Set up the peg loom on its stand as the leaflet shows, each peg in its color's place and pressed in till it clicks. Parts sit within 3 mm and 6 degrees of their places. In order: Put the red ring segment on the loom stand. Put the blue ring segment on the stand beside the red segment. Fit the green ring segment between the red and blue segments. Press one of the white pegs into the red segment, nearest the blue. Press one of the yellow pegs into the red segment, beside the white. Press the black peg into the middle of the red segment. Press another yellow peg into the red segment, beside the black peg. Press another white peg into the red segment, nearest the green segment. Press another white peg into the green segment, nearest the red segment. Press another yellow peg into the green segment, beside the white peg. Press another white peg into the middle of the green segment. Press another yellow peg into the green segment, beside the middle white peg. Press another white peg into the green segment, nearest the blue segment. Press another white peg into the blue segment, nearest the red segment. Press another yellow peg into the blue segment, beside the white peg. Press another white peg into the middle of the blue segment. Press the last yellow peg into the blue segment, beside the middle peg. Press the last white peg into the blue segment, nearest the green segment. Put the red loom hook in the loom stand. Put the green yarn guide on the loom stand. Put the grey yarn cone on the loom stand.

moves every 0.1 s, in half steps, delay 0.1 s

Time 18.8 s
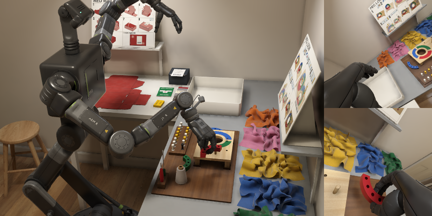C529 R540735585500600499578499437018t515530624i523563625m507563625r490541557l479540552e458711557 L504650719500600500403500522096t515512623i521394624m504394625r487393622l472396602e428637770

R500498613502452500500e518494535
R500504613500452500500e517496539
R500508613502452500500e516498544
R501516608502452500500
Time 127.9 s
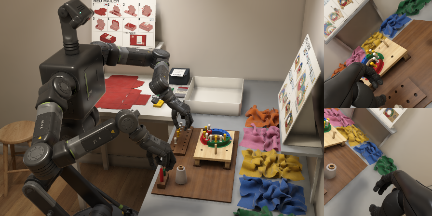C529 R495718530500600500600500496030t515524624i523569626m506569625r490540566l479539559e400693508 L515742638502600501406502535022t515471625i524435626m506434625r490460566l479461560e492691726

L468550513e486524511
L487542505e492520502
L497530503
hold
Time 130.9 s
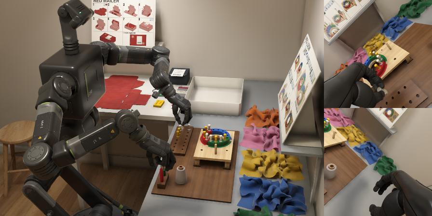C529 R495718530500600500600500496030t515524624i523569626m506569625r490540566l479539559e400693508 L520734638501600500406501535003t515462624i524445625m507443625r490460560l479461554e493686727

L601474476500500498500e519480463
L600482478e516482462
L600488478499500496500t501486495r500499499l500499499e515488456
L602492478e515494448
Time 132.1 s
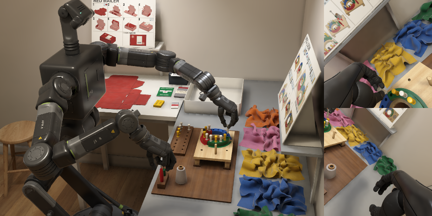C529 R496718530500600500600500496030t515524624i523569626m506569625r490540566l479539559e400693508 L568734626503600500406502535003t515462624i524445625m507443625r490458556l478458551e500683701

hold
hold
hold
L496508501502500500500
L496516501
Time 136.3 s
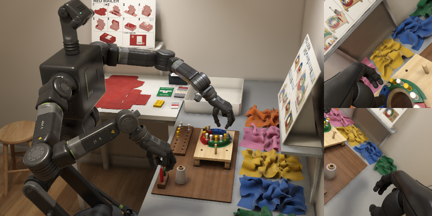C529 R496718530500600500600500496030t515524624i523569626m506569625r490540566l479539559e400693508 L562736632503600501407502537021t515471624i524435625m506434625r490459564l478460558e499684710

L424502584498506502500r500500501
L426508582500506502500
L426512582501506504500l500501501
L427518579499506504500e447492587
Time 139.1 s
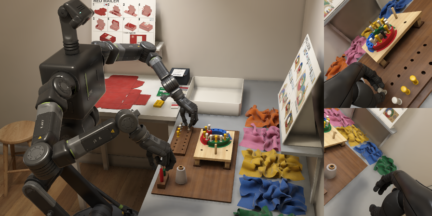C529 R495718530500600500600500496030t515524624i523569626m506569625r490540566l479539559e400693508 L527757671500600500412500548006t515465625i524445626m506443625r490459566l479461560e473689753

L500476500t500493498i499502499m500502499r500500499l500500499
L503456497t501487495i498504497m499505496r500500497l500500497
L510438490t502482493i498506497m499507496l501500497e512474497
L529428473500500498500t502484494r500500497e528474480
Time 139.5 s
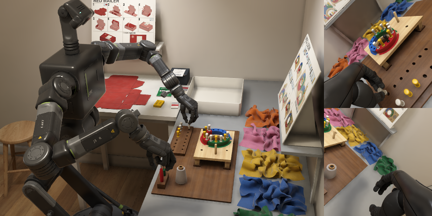C529 R495718530500600500600500496030t515524624i523569626m506569625r490540566l479539559e400693508 L527751671501600500412501548004t515463624i524445625m506443625r490460565l479461558e473687754

L547426455i498508497m500508497r500500497l501499497e544482460
L563436439e555488443
L571446431502500498500r500500497e560490430
L575458430t501486495m499509496r500500497l500500498e557492424
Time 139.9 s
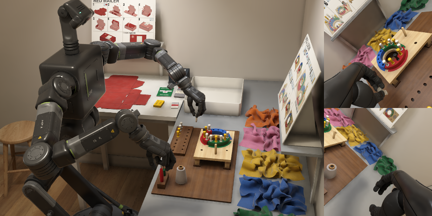C529 R495718530500600500600500496030t515524624i523569626m506569625r490540566l479539559e400693508 L537737661501600500412501548003t515462624i523446625m506443625r490460561l479460555e481683747

L571470433e551494423
L559484442500500498500r500499497l500500498
L547498455499500496500
L529510473
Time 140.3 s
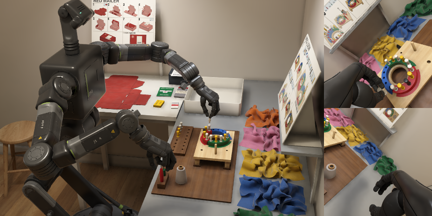C529 R496718530500600500600500496030t515524624i523569626m506569625r490540566l479539559e400693508 L551732648502600500412502548002t515462624i523446625m505444625r490459558l479460553e492682731

L512516489r500499498l500499499
L502512500
hold
L498498502500500498500t500486495r499499499l500499499
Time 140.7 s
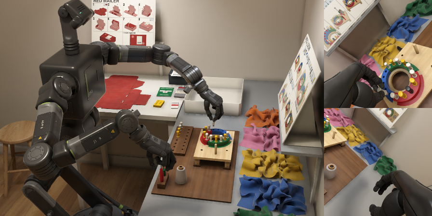C529 R496718530500600500600500496030t515524624i523569626m506569625r490540566l479539559e400693508 L554735645503600500412503548002t515462624i523446625m505444625r490458556l478459551e494683727

hold
hold
L497506503498500498500
L497514503497500497500
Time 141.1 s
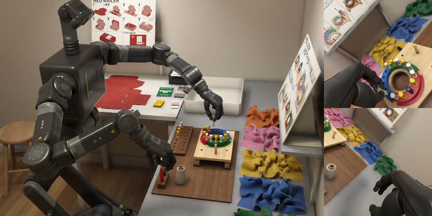C529 R496718530500600500600500496030t515524624i523569626m506569625r490540566l479539559e400693508 L554735645504600500412503548002t515462624i523446625m505444625r490457556l478458551e494684727

L497516503
L498512500
L498508500
L498508500
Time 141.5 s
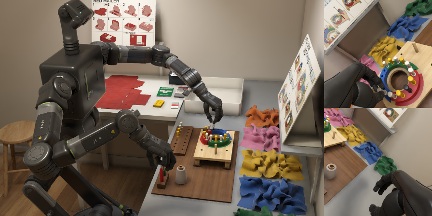C529 R496718530500600500600500496030t515524624i523569626m506569625r490540566l479539559e400693508 L554738645505600499412505548002t515462624i523446625m505444625r490457556l478458551e493685727

L498508502
L498506502
L498506502
L498506502
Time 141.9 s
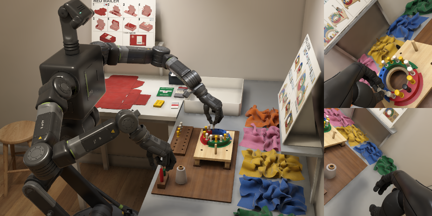C529 R496718530500600500600500496030t515524624i523569626m506569625r490540566l479539559e400693508 L554740645505600499412505548002t515462624i523446625m505444625r490457556l478458551e493686727

hold
Lt500487495
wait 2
L497508503t500481493i498510496m500511494
L497514503t501480493
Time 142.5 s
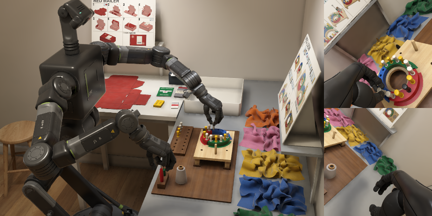C529 R495718530500600500600500496030t515524624i523569626m506569625r490540566l479539559e400693508 L554741645505600499412505548003t515463624i523446625m505444625r490457556l478458551e493687727

L497518505t501480492i498510496
L497518505
L497520507
L497522507
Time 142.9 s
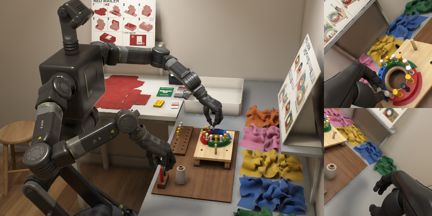C529 R495718530500600500600500496030t515524624i523569626m506569625r490540566l479539559e400693508 L554742645506600498412506548002t515462624i523447625m506444625r490457556l478458551e493688727

hold
hold
hold
L499512504500500502500
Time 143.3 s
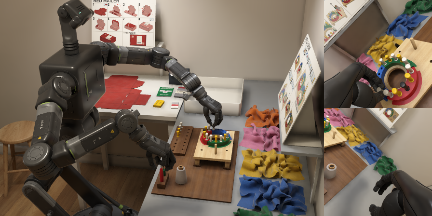C529 R495718530500600500600500496030t515524624i523569626m506569625r490540566l479539559e400693508 L554743645506600498412506548002t515462624i523447625m506444624r490457556l478458551e492688727

hold
hold
L499506504t500490496i499505498m500506497
L498502502t501500500i500501500m500501500
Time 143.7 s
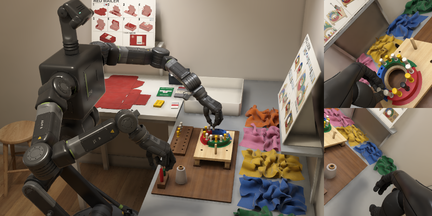C529 R495718530500600500600500496030t515524624i523569626m506569625r490540566l479539559e400693508 L554743645506600498412506548002t515462624i523447625m506444624r490457556l478458551e492688727

L498500502t500501500i500499500m500499500
Lt500501500i500498500m500498500
Lt500501500i500498500m500498500
Lt500502500i500497500m500497500
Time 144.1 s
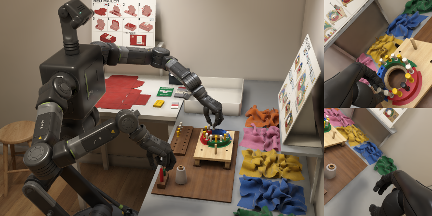C529 R496718530500600500600500496030t515524624i523569626m506569625r490540566l479539559e400693508 L554743645505600499412505548006t515465624i524445625m506442625r490457556l478458551e493688727

L498496502t500507500i500491500m500493500r500500503l500501503
L498492502t500506500i500490500m500492500r500501503
L498480502t500504500i500493500m500496500r500502507l501502506
L495472503i500498500r500501504l501501503e502478508
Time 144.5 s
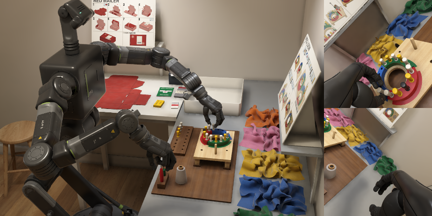C529 R496718530500600500600500496030t515524624i523569626m506569625r490540566l479539559e400693508 L554742645505600499412505548020t515470624i524436625m506435625r490458558l478459553e493688727

L477464507500508500500e496474521
L452466513500514502500t500501500i500500501m500500501r500500502l500500502
L421478521501520504500i500499500
L400496528501522504500r500500502
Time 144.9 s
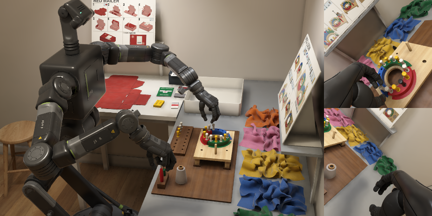C529 R496718530500600500600500496030t515524624i523569626m506569625r490540566l479539559e400693508 L548736646504600499415504553021t515471624i524435626m506435625r490459563l478460557e492684731

L388514531501522504500r500500502l501500502
L389524528500522502500
L395536527501522504500r500500502
L405544525501522504500r500501501e464504543
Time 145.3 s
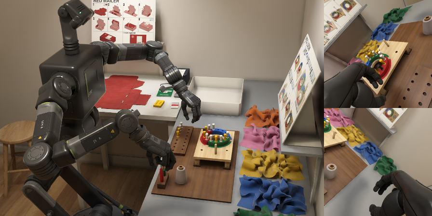C529 R495718530500600500600500496030t515524624i523569626m506569625r490540566l479539559e400693508 L526739652503600499425503566022t515471624i524434625m506435626r490459565l479461559e484685743

L429550520501522504500
L454550512501522504500
L479542505501518504500
L492532502500512502500
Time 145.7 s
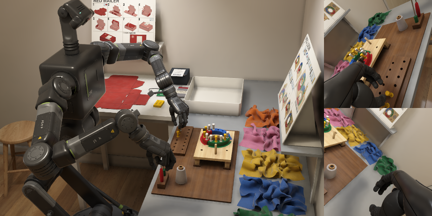C529 R495718530500600500600500496030t515524624i523569626m506569625r490540566l479539559e400693508 L512750655501600500436501577022t515471624i524434625m506435626r490460566l479460559e478686750

L500516500500506500500
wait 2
L498498502
hold
L500502502i500501500m500501499
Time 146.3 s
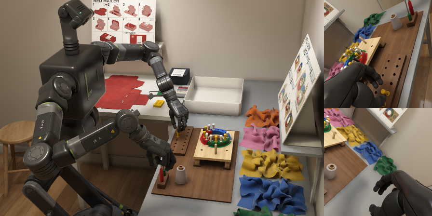C529 R495718530500600500600500496030t515524624i523569626m506569625r490540566l479539559e400693508 L512753655500600500439500579022t515471624i524434625m506435626r490460566l479460559e478688749

L500510502500502500500t500496499m500503499
L498516502t500499501m500502500
L498516502t500499500m500501500
L500512502t501495499i499503499m500502499r500500498l500500499
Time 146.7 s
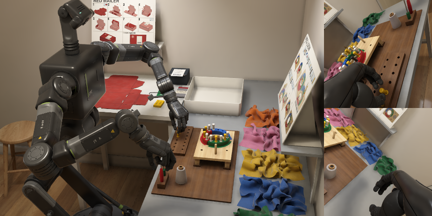C529 R495718530500600500600500496030t515524624i523569626m506569625r490540566l479539559e400693508 L512755656500600500439500580019t515470624i524435625m506437625r490460566l479460559e478688749

L500510500t500497500i500504500m500504500r500500501l500501500
Lt500497500r500500501
Lt500499501m500503501l500500501
Lt500497500i500504500m500504500
